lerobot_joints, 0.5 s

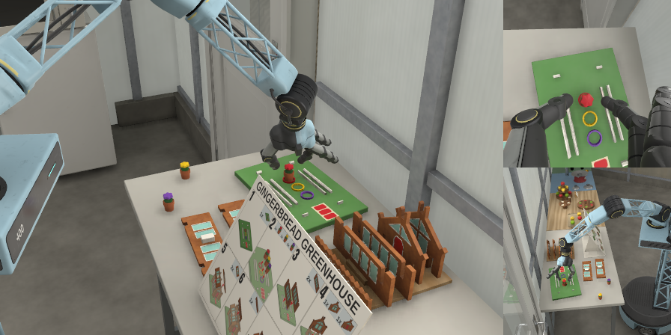R joints -54 62 -34 89 82 51 -37, 687 510 84, -1 46 -89, 98 18 8, 50, tips 0 -38 176, 30 119 162, 0 36 178, -30 120 161. Torso joints 620. Camera 550 -838 879, 2 86 -52, 100 -4 -2
{"j1.pos": -53.9, "j2.pos": 62.0, "j3.pos": -34.2, "j4.pos": 89.2, "j5.pos": 82.1, "j6.pos": 50.7, "j7.pos": -37.0, "grip.pos": 33, "thumb_x.pos": 0.0, "thumb_y.pos": -37.5, "thumb_z.pos": 176.2, "index_x.pos": 30.3, "index_y.pos": 118.9, "index_z.pos": 162.2, "middle_x.pos": 0.0, "middle_y.pos": 35.8, "middle_z.pos": 178.4, "ring_x.pos": -30.3, "ring_y.pos": 120.2, "ring_z.pos": 160.7, "t1.pos": 619.8}

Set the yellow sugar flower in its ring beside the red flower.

{"j1.pos": -63.4, "j2.pos": 51.2, "j3.pos": -35.9, "j4.pos": 103.1, "j5.pos": 85.5, "j6.pos": 43.7, "j7.pos": -31.8, "grip.pos": 34, "thumb_x.pos": 0.0, "thumb_y.pos": -39.1, "thumb_z.pos": 176.1, "index_x.pos": 30.3, "index_y.pos": 125.4, "index_z.pos": 156.6, "middle_x.pos": 0.0, "middle_y.pos": 36.9, "middle_z.pos": 178.3, "ring_x.pos": -30.3, "ring_y.pos": 124.3, "ring_z.pos": 157.7, "t1.pos": 619.2}
